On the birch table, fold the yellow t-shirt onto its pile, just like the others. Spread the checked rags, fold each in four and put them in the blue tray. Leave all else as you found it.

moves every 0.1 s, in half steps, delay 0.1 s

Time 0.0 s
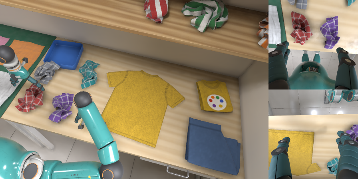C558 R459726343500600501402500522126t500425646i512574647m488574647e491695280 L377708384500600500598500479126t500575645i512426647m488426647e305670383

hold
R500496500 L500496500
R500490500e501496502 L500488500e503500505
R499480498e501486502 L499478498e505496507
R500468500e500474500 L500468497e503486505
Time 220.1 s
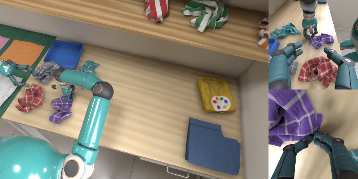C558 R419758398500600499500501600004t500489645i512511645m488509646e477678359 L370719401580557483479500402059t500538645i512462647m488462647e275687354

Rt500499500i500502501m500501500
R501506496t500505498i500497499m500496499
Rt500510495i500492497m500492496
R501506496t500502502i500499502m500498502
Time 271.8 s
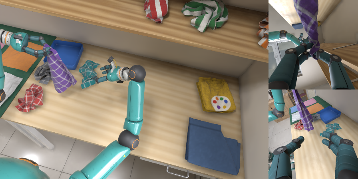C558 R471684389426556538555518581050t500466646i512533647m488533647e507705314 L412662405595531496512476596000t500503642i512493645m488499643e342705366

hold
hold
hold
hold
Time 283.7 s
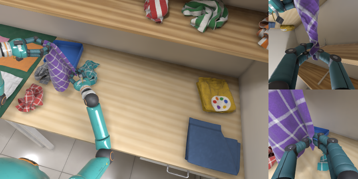C558 R430715414448514584585500552000t500493645i512501646m488501645e478750306 L412658407580531551455475586000t500503641i512493645m488499643e341710365

hold
hold
hold
hold
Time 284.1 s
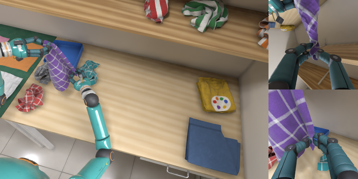C558 R430715414448514584585500552000t500493645i512501646m488501645e478750306 L412658407580531551455475586000t500503641i512493645m488499643e341710365

hold
hold
hold
hold
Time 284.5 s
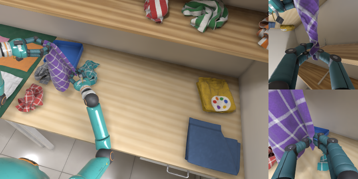C558 R430715414448514584585500552000t500493645i512501646m488501645e478750306 L412658407580531551455475586000t500503641i512493645m488499643e341710365

hold
hold
hold
hold
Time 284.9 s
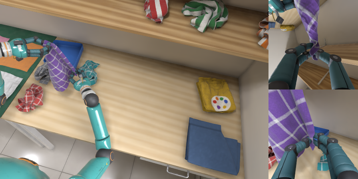C558 R430715414448514584585500552000t500493645i512501646m488501645e478750306 L412658407580531551455475586000t500503641i512493645m488499643e341710365

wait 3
L499500498
R506498498499498496500 L499502498502502499500
R513496495499498490500 L498504501504506501500
R516494492500498487500 L496504501504508501500
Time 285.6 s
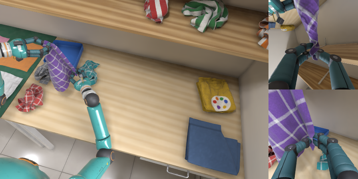C558 R431714414448516584585497553000t500493644i512501646m488501645e480749306 L412659407581530550457474586000t500503641i512493645m488499643e341711365

R516494492499496485500 L494506502506508500500
R518492492499496484500 L494508502508510499500
R522490490498496482500m500480488 L494508502509512501500
R522488490498494482500 L494508500509514501500
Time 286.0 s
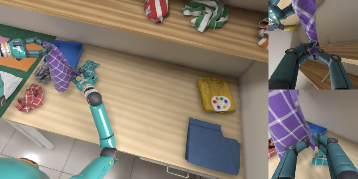C558 R436713412449523583583488555000t500493644i512501646m488501645e486745307 L411660407585528545464469588000t500503642i512493645m488499643e339713364

R524486490498494482500 L494508500509514501500
R523488488499496479500 L494510502509514501500
R523484488498494477500 L494510502511514501500
R523484488498494475500 L494512502511516501500m500515492
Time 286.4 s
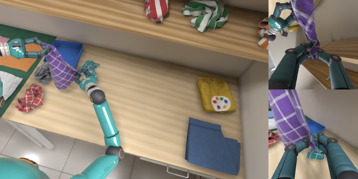C558 R441710409450532580578476558000t500493644i512501646m488501645e493739308 L410662407589525538473462589000t500503642i512494645m488499643e337716364

R525482487498494475500 L492512503511518501500
R525482487498494475500 L492510503513518500500
R525480487497494473500 L494510500513518502500
R523478488497494473500 L492512501513518502500
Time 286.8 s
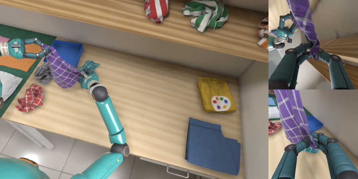C558 R447706406454543578569463562000t500493644i512501646m488501645e499731309 L408664407593523528485454588000t500503641i512494645m488499643e335718363

R523476486497494473500 L492512501513518502500
R523476486497494473500 L492512503513518502500
R519474487499492473500 L492512503513520502500
R517474488498492471500t500526484 L492512503513520500500
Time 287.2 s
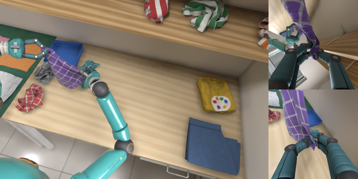C558 R451701403460553575558451565000t500494644i512501646m488501645e503721311 L407667407596522517498445584000t500503642i512494645m488498643e334718363

R514474487496494472500 L492510503513518500500
R514470487497494473500 L492510503513518502500
R514470487497492473500 L492510501513518502500
R512470487499492473500 L492512503513518502500
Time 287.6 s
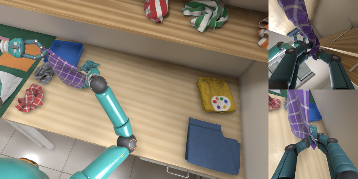C558 R455695400468562572543442569000t500494644i512501646m488501645e506711313 L405669408598521505509437577000t500503642i512494645m488498643e333717363

R509468489499494473500 L492512503513518502500
R507470489497494473500 L494510502513518500500
R505470490498494475500 L494510500511518501500e510492503
R503470490498494475500 L494510502511516501500
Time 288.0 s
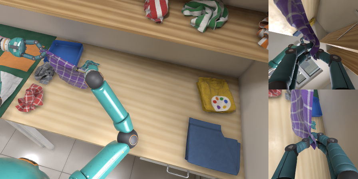C558 R457689398476568570530437571000t500494644i512501646m488501645e506704315 L404671408598522496518431570000t500503641i512494645m488498643e333716363

R501470491498496477500 L494508502511516501500
R501472491498496477500 L494508502511514501500
R501474491499494479500 L494508500511514501500
R502474493498496482500 L494508502509514501500
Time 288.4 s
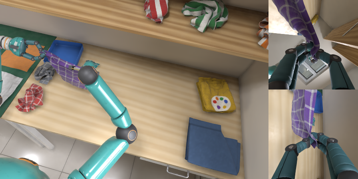C558 R458682395487572568515433573000t500495643i512501646m488501645e504693318 L402673408596523485527425561000t500503641i512494645m488498643e335713364

R500478494498496482500 L496508501509512501500
R500478494499496484500 L496506501509510501500
R500480494499496485500 L496506501507510502500
R498482494499496485500e496472501 L496504501507508502500
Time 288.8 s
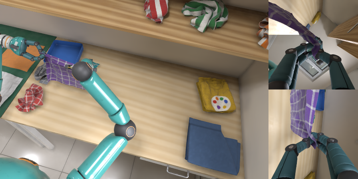C558 R458677394494574567505433574000t500495643i512501646m488501645e502687320 L401675408594525479533422553000t500503641i512494645m488498643e335710365

R499486496498498488500e499472498 L498504501504508501500
R499492498 L498502501
hold
R500500500
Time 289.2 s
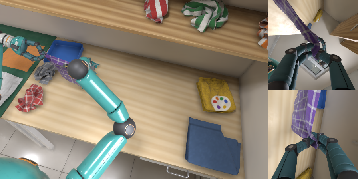C558 R458675393497575566501434575000t500495643i512501646m488501645e502683320 L401676408594526476535421551000t500503641i512494645m488498643e336709365

hold
hold
hold
L498500501
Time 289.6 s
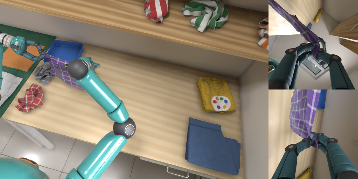C558 R458675393497575566501434575000t500495643i512501646m488501645e502683320 L401676408594526476535421551000t500503641i512494645m488498643e336709365

hold
hold
hold
hold
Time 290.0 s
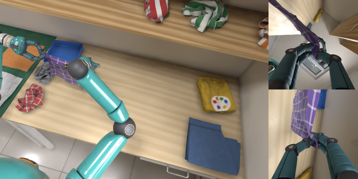C558 R458675393497575566501434575000t500495643i512501646m488501645e502683320 L401676408594526476535421551000t500503641i512494645m488498643e336709365

hold
hold
hold
hold
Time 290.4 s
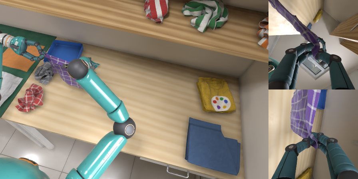C558 R458675393497575566501434575000t500495643i512501646m488501645e502683320 L401676408594526476535421551000t500503641i512494645m488498643e336709365

hold
hold
hold
hold
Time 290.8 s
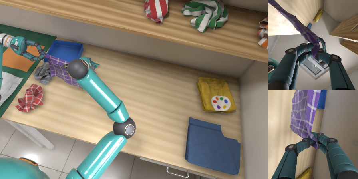C558 R458675393497575566501434575000t500495643i512501646m488501645e502683320 L401676408594526476535421551000t500503641i512494645m488498643e336709365

hold
hold
hold
hold
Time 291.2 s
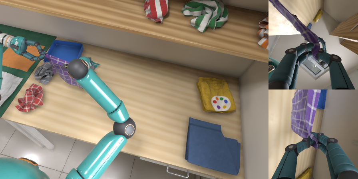C558 R458675393497575566501434575000t500495643i512501646m488501645e502683320 L401676408594526476535421551000t500503641i512494645m488498643e336709365

hold
hold
hold
hold
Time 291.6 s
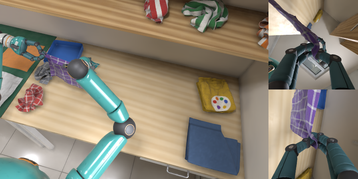C558 R458675393497575566501434575000t500495643i512501646m488501645e502683320 L401676408594526476535421551000t500503641i512494645m488498643e336709365

hold
hold
hold
hold
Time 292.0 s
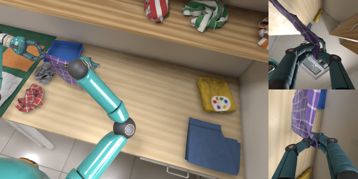C558 R458675393497575566501434575000t500495643i512501646m488501645e502683320 L401676408594526476535421551000t500503641i512494645m488498643e336709365

hold
hold
B500498500
B500493500
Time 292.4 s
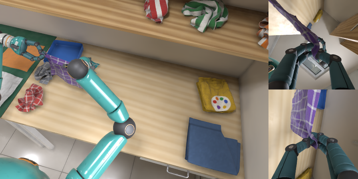C558 R458675393497575566501434575000t500495643i512501646m488501645e502683320 L401676408594526476535421551000t500503641i512494645m488498643e336709365

B501488500
B501483500
B501479501
B501475501
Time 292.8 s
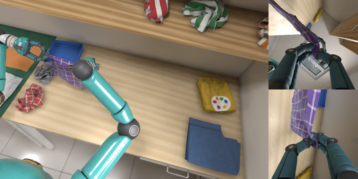C558 R464675392497575566501434575000t500496643i512501646m488501645e509683318 L408676407594526476535421551000t500503641i512494645m488498643e342709364

B501472500
B501469500
B501466500
B502464501
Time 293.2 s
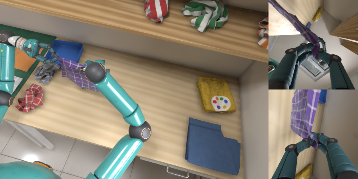C558 R477675389497575566500434575000t500496643i512501646m488501645e522683316 L421676404594526476534421551000t500503641i512494645m488498643e355709361

B502463501
B501463500
B501463500
B502464500
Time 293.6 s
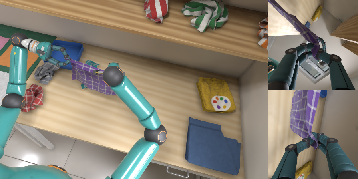C558 R491675386497575566500434575000t500496643i512501646m488501645e534683313 L434676401594526476535421551000t500503641i512494645m488498643e367709358

B502466501
B501468501
B501470500
B501473500
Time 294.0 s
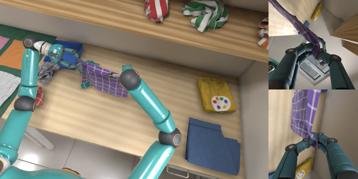C558 R507675383497575566500434575000t500496643i512501646m488501645e551683310 L450676398594526476534421551000t500503641i512494645m488498643e385709355

B501477500
B501482500
B501486500
B500491501
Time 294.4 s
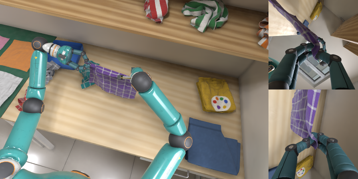C558 R515675381497575566500434575000t500496643i512501646m488501645e560683308 L458676396594526476534421551000t500503641i512494645m488498643e393709353

B500496500
hold
hold
hold
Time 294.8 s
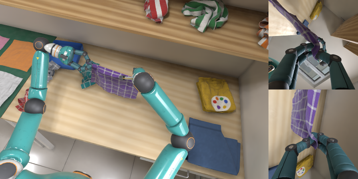C558 R516675381497575566500434575000t500496643i512501646m488501645e561683308 L459676396594526476534421551000t500503641i512494645m488498643e394709353

hold
hold
L500500500
hold
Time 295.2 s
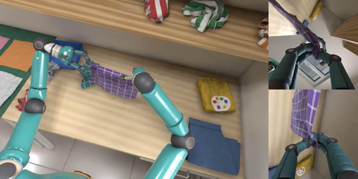C558 R516675381497575566500434575000t500496643i512501646m488501645e561683308 L459676396594526476534421551000t500503641i512494645m488498643e394709353

hold
hold
R500500500
hold
hold
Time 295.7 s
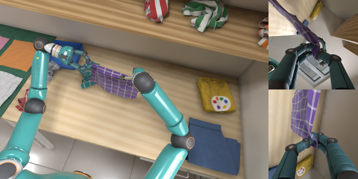C558 R516675381497575566500434575000t500496643i512501646m488501645e561683308 L459676396594526476534421551000t500503641i512494645m488498643e394709353

hold
hold
hold
hold
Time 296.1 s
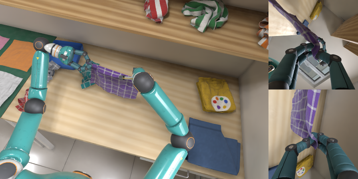C558 R516675381497575566500434575000t500496643i512501646m488501645e561683308 L459676396594526476534421551000t500503641i512494645m488498643e394709353

R506502513 L505502513502494499500
R512504528502500499500 L511504526504488499500
R515508537504502499500 L513506532504484499500
R515510539 L514508533504484501500
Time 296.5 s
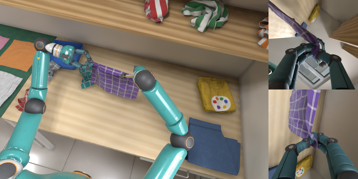C558 R518676386497574567500433574000t500495643i512501646m488501645e560684308 L461676400595525484530420552000t500503641i512494645m488498643e394709353

R518510540504502499500 L516510535504482501500
R520510540 L517510537506480500500
R520514540504502499500 L517514537506480500500
R517516538504502499500 L516514535506482500500
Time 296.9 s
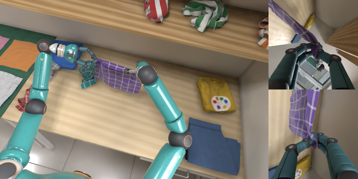C558 R521678394498573568501432573000t500495643i512501646m488501645e559684309 L465678407597526496524418552000t500502641i512494645m488498644e395710352

R517518537 L515518533506482500500
R516520535504502499500 L515518531506484500500
R515522531 L512520528504486501500
R512522523 L510522522504486501500
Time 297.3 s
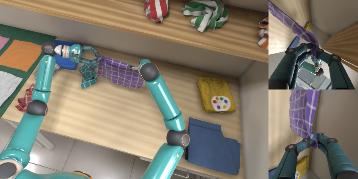C558 R525683402500571570501430571000t500495643i512501646m488501645e557687311 L469683415596526510517416551000t500502641i512494645m488498644e396713352

R510524516501500497500 L508524516504490501500e506522494
R505528509 L504526511504494501500e506522494
R503530501 L501530502e499522492
R499532492 L498532494501500502500e495524491
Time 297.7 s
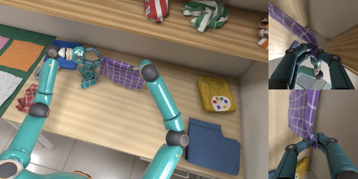C558 R527689405500571570500430571000t500495643i512501646m488501645e558690310 L470688418595526515515415550000t500502641i512494645m488498644e396717350

R498538482 L495536485501504504500
R497544473498500501500 L492542477504506505500
R495544468 L492544471506508506500
R495546466496502499500 L491546467506510506500
